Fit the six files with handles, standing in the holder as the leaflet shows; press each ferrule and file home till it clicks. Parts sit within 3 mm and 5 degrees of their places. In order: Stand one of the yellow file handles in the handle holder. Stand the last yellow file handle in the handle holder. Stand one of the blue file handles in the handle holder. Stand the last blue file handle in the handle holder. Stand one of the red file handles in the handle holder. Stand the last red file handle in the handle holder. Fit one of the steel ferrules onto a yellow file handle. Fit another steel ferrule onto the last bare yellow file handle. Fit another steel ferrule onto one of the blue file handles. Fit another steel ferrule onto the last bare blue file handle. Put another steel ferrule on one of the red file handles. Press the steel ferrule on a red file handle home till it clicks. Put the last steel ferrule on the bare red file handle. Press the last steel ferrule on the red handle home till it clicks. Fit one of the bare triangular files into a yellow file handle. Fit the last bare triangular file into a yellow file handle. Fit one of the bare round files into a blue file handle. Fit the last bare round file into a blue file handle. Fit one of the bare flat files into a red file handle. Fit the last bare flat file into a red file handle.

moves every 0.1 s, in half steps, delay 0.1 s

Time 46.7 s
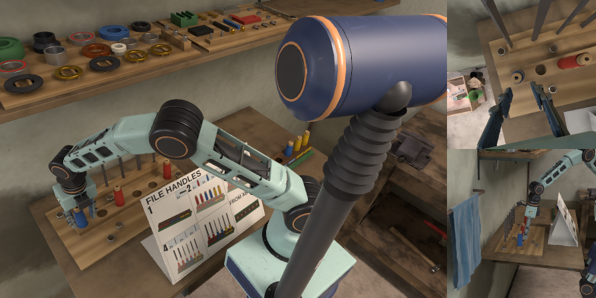C541 R406710397488598512572500569049e485593368

R476526528
R474530529
R477524524500500500460
R487514515502500501460
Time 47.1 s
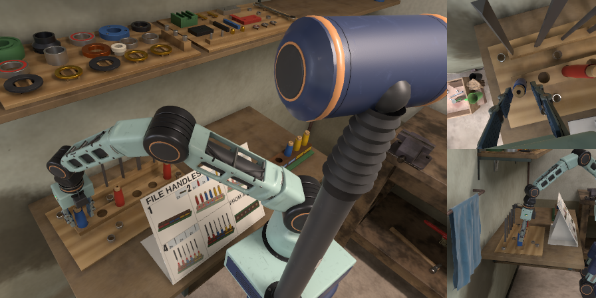C541 R401715402488599512572500569049e482599371

R494504506502500501460
R499498502499500502462
hold
R500500500500500500500
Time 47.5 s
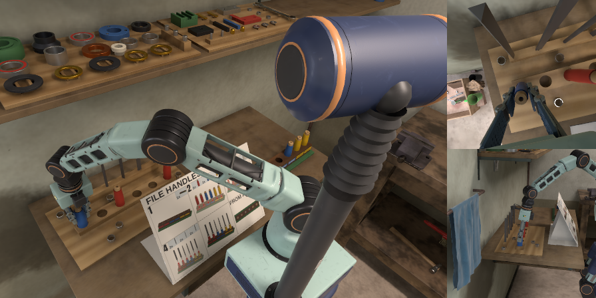C541 R400717403488598512572500569029e480602373

hold
hold
hold
R500478500
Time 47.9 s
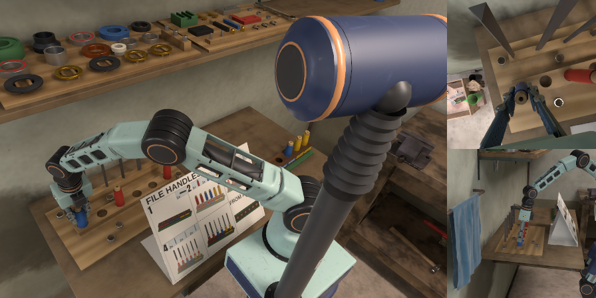C541 R400717403488598513572500569028e480602372

R504454501
R515438505
R533436509
R559444518
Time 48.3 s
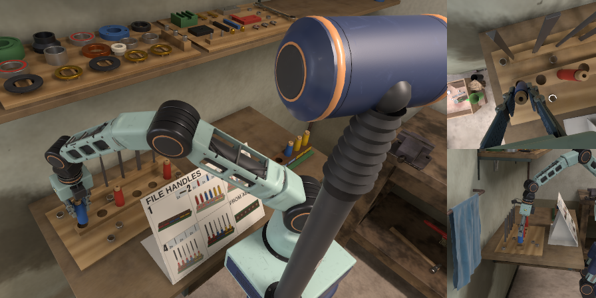C541 R402706404488598513572500569028e483596372

R584456528
R594468535
R596476540
R597484545
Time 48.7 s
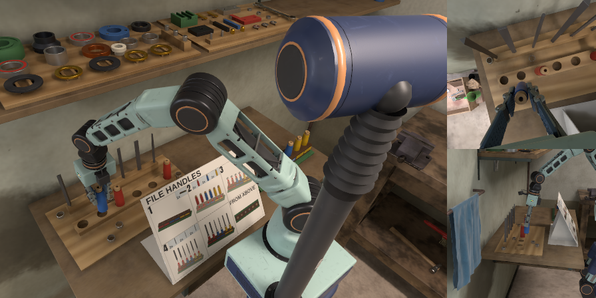C541 R420697410487598513572501569028e495581374

R592488545
R594492548
R593492550
R592494552
